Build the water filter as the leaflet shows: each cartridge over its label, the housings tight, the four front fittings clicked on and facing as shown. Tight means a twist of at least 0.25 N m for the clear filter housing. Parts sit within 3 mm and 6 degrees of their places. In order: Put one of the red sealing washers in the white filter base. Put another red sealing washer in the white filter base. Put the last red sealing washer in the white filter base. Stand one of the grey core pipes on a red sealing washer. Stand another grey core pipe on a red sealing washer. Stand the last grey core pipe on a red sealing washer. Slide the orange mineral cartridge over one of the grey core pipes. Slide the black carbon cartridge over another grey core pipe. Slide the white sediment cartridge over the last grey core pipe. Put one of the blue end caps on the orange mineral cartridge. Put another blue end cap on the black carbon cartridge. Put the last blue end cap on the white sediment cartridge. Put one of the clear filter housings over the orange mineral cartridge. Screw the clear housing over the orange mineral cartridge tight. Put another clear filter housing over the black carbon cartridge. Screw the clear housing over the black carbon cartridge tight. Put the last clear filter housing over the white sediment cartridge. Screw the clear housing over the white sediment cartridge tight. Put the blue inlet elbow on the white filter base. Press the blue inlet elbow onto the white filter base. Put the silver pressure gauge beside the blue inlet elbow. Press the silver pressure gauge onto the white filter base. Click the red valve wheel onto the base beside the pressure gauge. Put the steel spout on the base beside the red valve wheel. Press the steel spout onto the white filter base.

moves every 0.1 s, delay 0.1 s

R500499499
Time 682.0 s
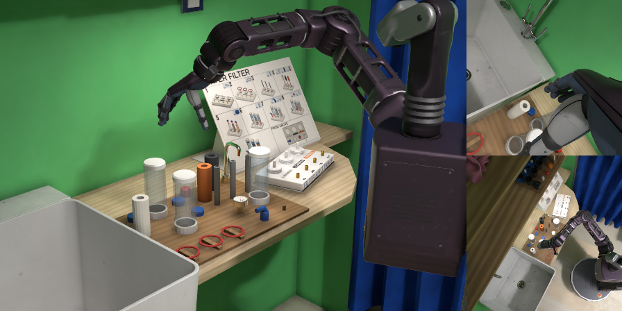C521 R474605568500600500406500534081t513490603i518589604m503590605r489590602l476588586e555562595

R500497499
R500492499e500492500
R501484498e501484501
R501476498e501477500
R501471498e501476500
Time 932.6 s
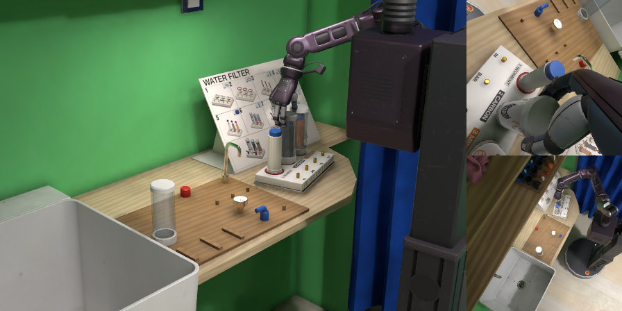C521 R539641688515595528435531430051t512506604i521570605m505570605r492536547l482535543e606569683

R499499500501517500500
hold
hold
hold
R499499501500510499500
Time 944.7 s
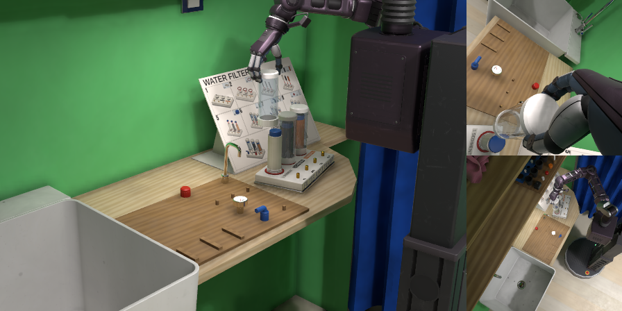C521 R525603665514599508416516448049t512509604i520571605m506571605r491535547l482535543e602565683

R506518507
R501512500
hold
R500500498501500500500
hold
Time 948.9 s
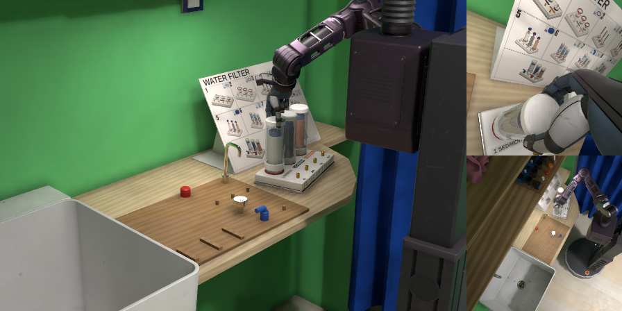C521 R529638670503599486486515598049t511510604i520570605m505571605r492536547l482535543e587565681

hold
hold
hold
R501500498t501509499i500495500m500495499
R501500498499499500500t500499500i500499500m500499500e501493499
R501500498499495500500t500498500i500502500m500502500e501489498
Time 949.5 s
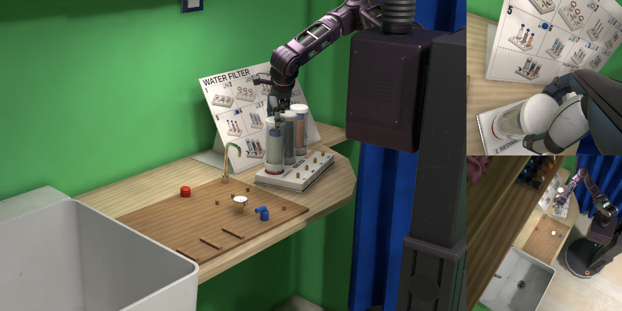C521 R529639670503599486488515598050t512509604i520571605m505571605r492536547l482535543e586564681

R500500498499489499500t500496500i500504500m500504500
R499500498498479498500t499491500i500509500m500509500r500500501l500500501
R499500499496468496500t500492500i500508500m500509500r500497503l500498504
R499500500495454494500t500495500i500504500m500503500r500498505l500499503e522505504
R498500499495444492500r500499503l501498505e526513506
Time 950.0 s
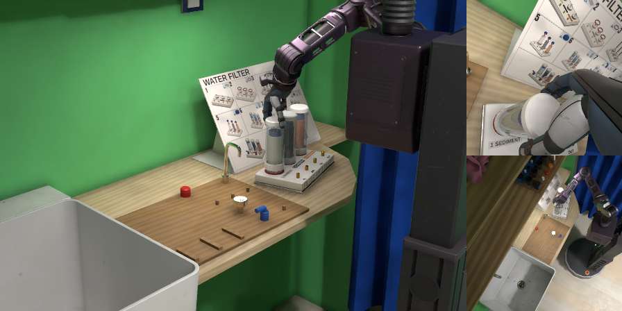C521 R529639670512598484456520588068t512500605i520580605m505581605r492534549l482534545e589561681

R497500498497438492500i500499500r500500502
R498501497499437492500i500499500m501499500r500501503
R499500497501437495500
R500500496501437498500r500500503l500500501
R501499496500437500500
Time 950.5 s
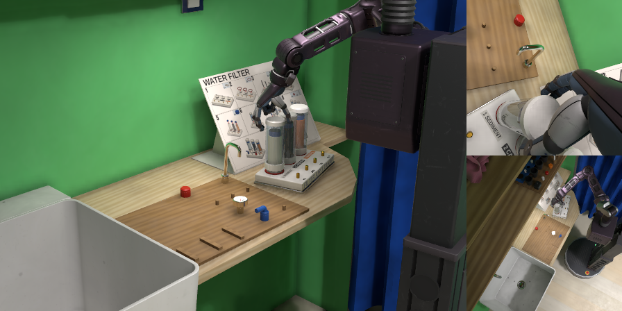C521 R529639670532595506405531507067t512500604i520579605m506579605r492535553l482533549e596565682

R502499497500437500500l500500501
R502499498500437500500r500500501e499507501
R503500497500437500500
R503500497500438501500e490507500
R503500498500437501500
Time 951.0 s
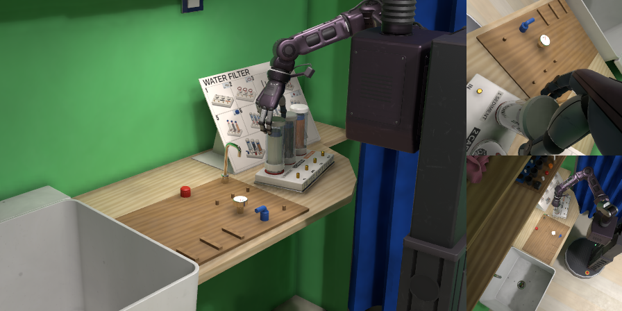C521 R529639670506595531457531415067t512500604i520579605m506579605r492534555l482533550e596569683

R503499499501437500500e482501498
R503499500501437500500
R502500501500438500500e478493496
R502500501500440500500e476484494
R501499501501447500500e478481493
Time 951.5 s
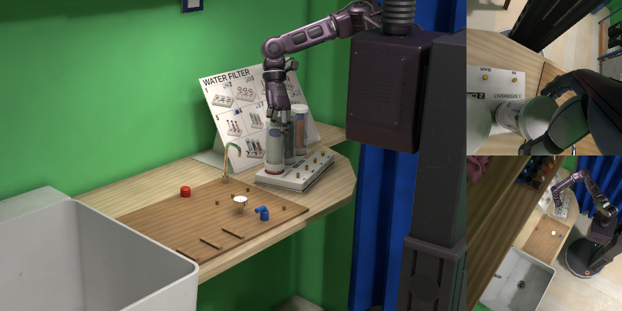C521 R529639670478595522545530416067t512500604i520579605m506579605r492534555l482533550e589569682

R501499500501458500500
R501500500500476500500
R500500499500490500500
R500499499
hold
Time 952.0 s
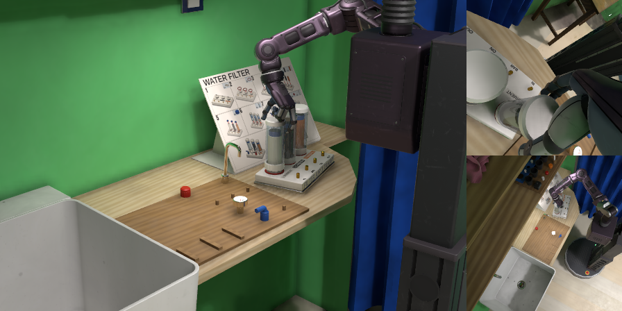C521 R529639670469595509580531448067t512500604i520579605m506579605r492534555l482533550e582565680

hold
hold
R501501499500501500500t500505500i500494500m500495500
R501501499500502500500
R500501499500503500500t500505500i500494500m500495500
R500500499500505500500t501500500i500494500m500495500e501498500
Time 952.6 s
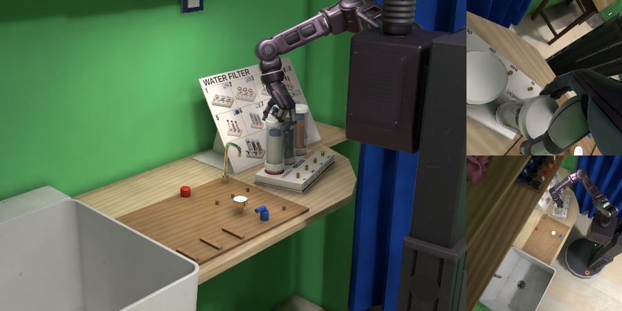C521 R530639670470595510579531447059t512503604i520574605m506575605r492534555l482533550e583565680

R500500498500514500500t500499500i500494500m500495500e502497500
R500499497500524500500i500495500m500495500
R499499497500538500500t500502500i499499500m500499500
R498499497500550500500t501510500i499497500m499497499r500500499l500500499e514499503
R497500497500556500500t501517500i499493500m499494499r500500497l501500498
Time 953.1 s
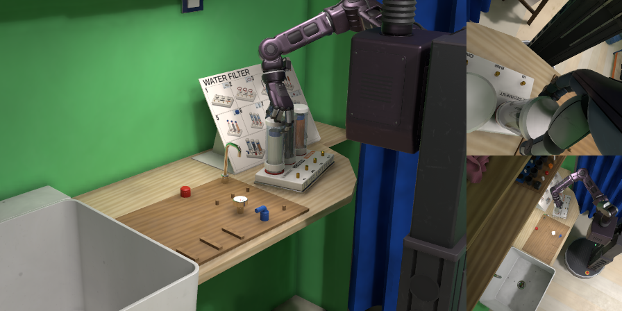C521 R530639670476595521551531420056t512503604i520570605m506571605r492534555l482533550e585565681

R497499497500557500500t501519499i499490499m499491498e519503504
R497499498500557500500m500490498l501500498e523509505
R497500499500558500500t500518498i499488499m500489498r500500498l500500498
R497500499500557500500r500500498e518503502
R497500500501558500500r500500498l500500498
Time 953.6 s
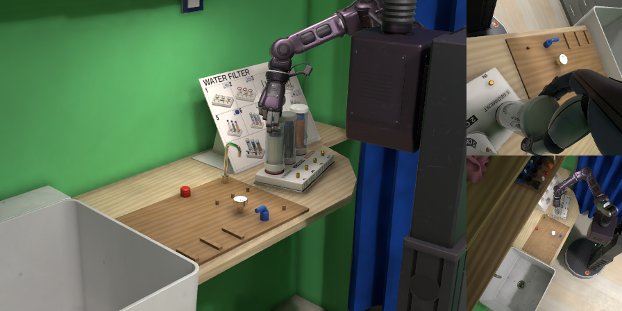C521 R529639670505595531462530413052t512506605i521570605m505571605r492534552l482533547e594566682

R497500501501558500500e512502501
R498499501500558500500i498489499r500500498l501501498
R498500502500558500500
R499500502500559500500
R500499502500558499500r500501498l500500498
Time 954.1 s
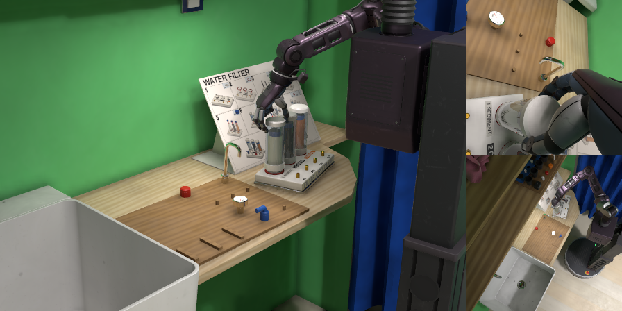C521 R529640670528595513406530484052t512506604i521570605m505571605r492534549l483534545e598566683

R500500503500557499500
R501500502500558499500e485496498
R502499502501557499500
R502499501500551499500r499501499l500501500
R502500501500540499500e487496498
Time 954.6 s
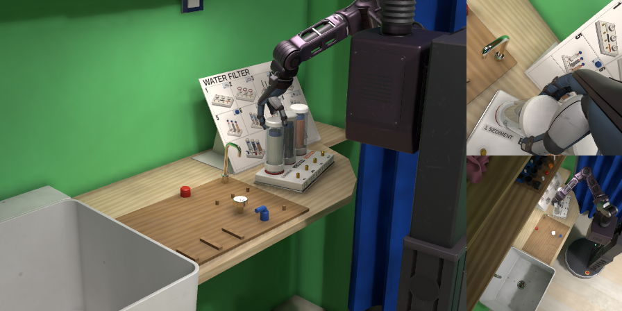C521 R529640671527595484434530568052t513506604i521570605m505571605r492535548l482534543e593565682

R502499500500524500500
hold
hold
hold
R501499499499499499500t499509500i499494500m500495500
R501499499499498499500t499500500i500499500m500499500
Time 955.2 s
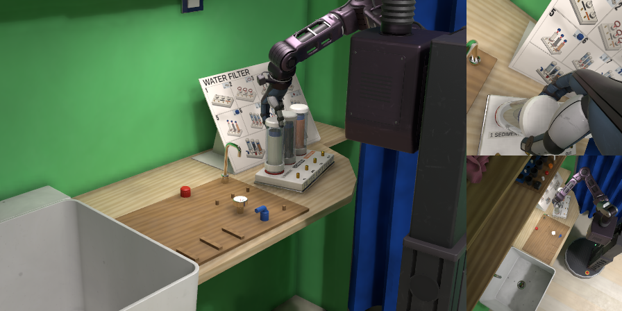C521 R529640671521595477456530585052t513506604i521570605m505570605r491536547l482535543e590564681

R501499498499495499500t500498500i500502500m500502500
R501499498500489500500t500496500i500504500m500504500
R500500497500479500500t499494500i500508500m500508500r500500501l500500501
R499500497500469500500i499508500r500497503l501498502
R499500496500458500500t499498500i499505500m500504500r500498505l500499504
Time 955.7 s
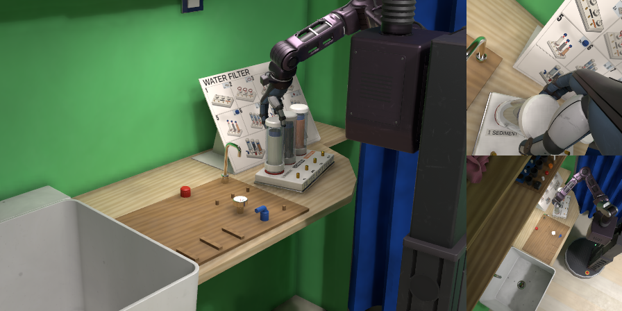C521 R529640671525595481444530577061t513502604i521574605m505575605r491536547l482535543e591564682

R499499496500450500500i499501500r500499503l500499503
R500499496500445500500r500500502
R500499496500445500500t500501500r500500502l500500501
R501500497500445500500l500500501
R501500497500444500500
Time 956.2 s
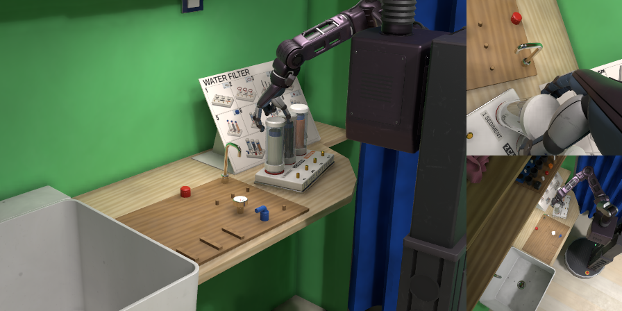C521 R529640670531595505405531511067t512499604i520579605m505579605r491534552l482533547e597566683

R502500497500443500500r500500502l501500501
R502499497501443500500l501500501
R502499498501444500500r500500502l501500501
R502500498500444500500l500500501e491506500
R503500498500443500500l500500501
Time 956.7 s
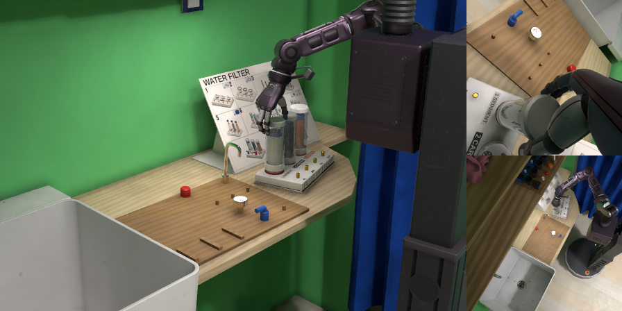C521 R529640670514595529436531429067t512500604i520579605m505579605r491534555l482533548e598569683

R502499499500443501500l500500501e486503499
R502499499500444500500
R502499500501444500500e481496497
R502500500501444500500e480490496
R502500501500445500500e478483494
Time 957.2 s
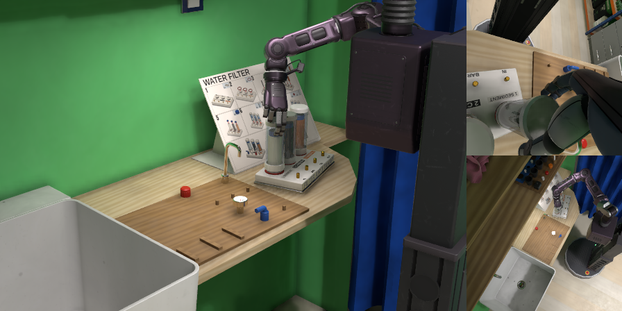C521 R529640670482595526530531410067t512500604i520579605m505579605r491534555l482533550e588569682

R501499500500451500500e481484494
R501499500500462500500
R501499500501477500500
hold
R500500499500498500500
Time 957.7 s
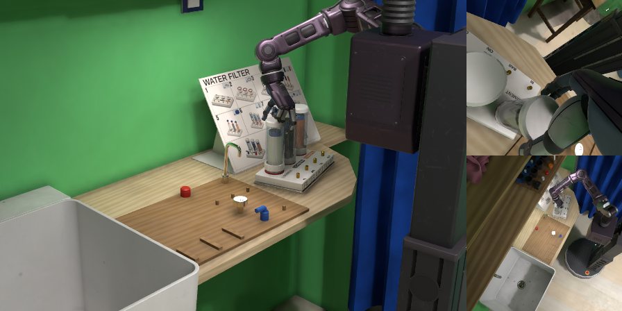C521 R530639670470595510578531446067t512500604i520579605m505579605r491534555l482533550e583565680

hold
hold
hold
R500499499501501500500t500505500i500495500m500495500
hold
R500499498500503500500t500505500m500495500
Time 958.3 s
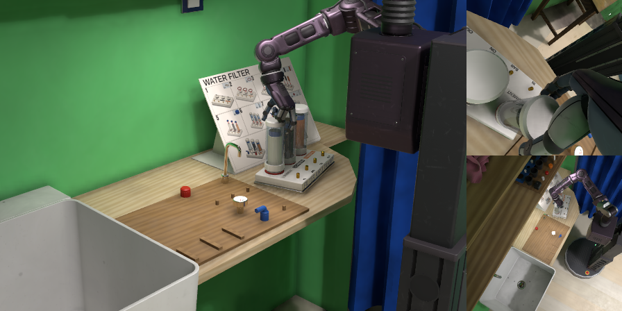C521 R530640670470595510579531447062t513502604i520577605m505577605r491534555l482533550e583566680

R500499498500505500500t500505500i500496500m500495500
R500500498500514500500t500500501i500495500m500495500
R500500497500524501500t500499500m500495500e506497501
R499500497500539501500t501503500i500499500m500499500
R498499497500550501500t501513499i500498500m500497499r500500499l500500499
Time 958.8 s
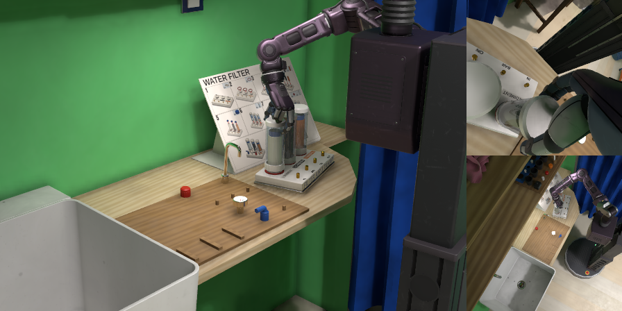C521 R530640670472595517564531429056t512503605i520571605m505571605r491534555l482533550e584565681

R497499497500556500500t502520499i499495500m500494499r500500497l501500498
R497499498500557500500t501520498i499492499m500491498
R498499497500557500500t501519498i499490499m499489498l501500498
R498500498500558501500r500500498l500500498e520503503
R497500498500557501500r500500498e519506503
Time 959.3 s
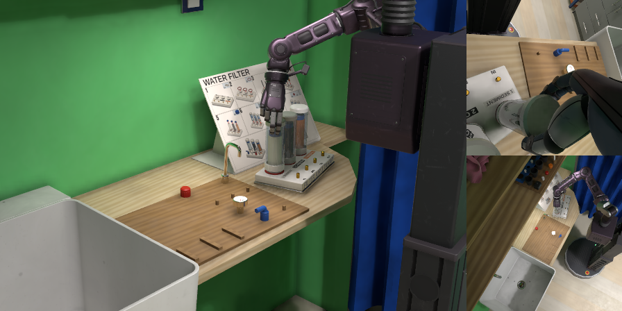C521 R529640670501595532470531410052t512507604i520571605m505571605r492533552l482533547e593565682

R497499499500558501500t501519498m500490499r500500498l500500498
R497499500500557500500e511500501
R498499500500557500500r500500498l501501498e509503501
R498499501500558500500
R498500501500559500500
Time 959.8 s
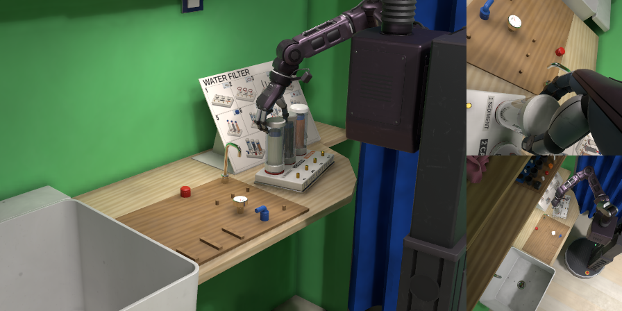C521 R529640670525595520411530466052t512507604i520571605m505571605r492533550l482534545e598566683

R499499502500558500500r500501498l500501499
R500499502500558500500
R500500502500558500500e488497499
R500500501500557500500
R501499501500550500500e483494497
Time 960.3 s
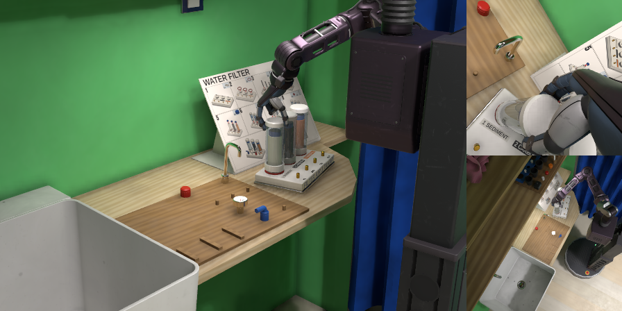C521 R529640670530595490422530556052t512507604i520571605m505571605r492534548l482535543e595567683

R501499501500540500500
R501499500500523500500
R500499499500510500500
hold
R500499499
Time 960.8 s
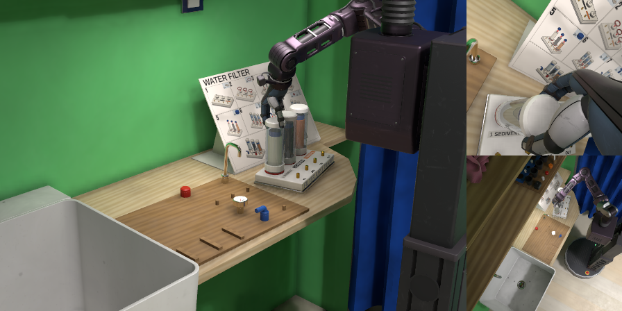C521 R529640671521595478456530585052t512507604i520571605m505571605r492534548l482535543e590565682

hold
Rt500509499i499495500m500495499r500501500
R500499499500499500500t500499500i500499500m500499500r500500499
R500499499500497500500t500498500i500502500m500502500r500499500
R500499499500493500500t500496500i500504500m500504500r500499500
R500499498500484500500t500494500i500508500m500507500r500500502l500500501
R499499498500474500500i500506500r500500503l500499503
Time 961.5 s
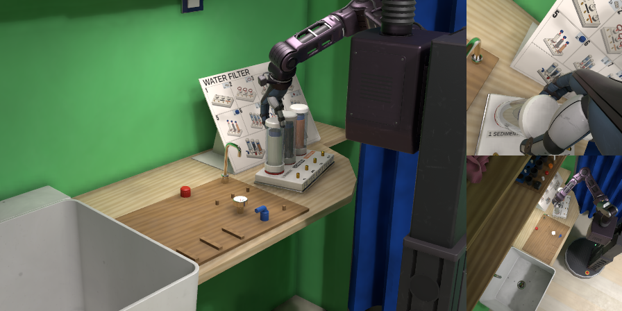C521 R529640671524595480448530580061t513502604i520576605m505575605r492534548l482535543e591566682

R499500497500463499500t500497500r500501504e510498501
R499500496500454499500r500500504l501498503
R500500496500447500500t500501500r500500503l500499503
R500499496500445500500r500500504l500499502
R501499496500444500500r500500502e508499500
